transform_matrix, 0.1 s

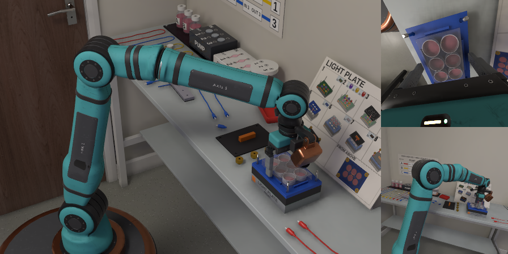R 606 -391 93, 0 1 -100, 99 10 0, 110. Base. Camera -118 -1504 1110, 30 77 -56, 93 -37 -2
matrix: -0.103 0.995 -0.001 0.606 0.995 0.103 0.006 -0.391 0.007 0.000 -1.000 0.093; gripper: 0.110
base: 0.000 0.000 0.000

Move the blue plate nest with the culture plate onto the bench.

matrix: -0.103 0.995 0.001 0.606 0.995 0.103 0.005 -0.391 0.005 0.001 -1.000 0.083
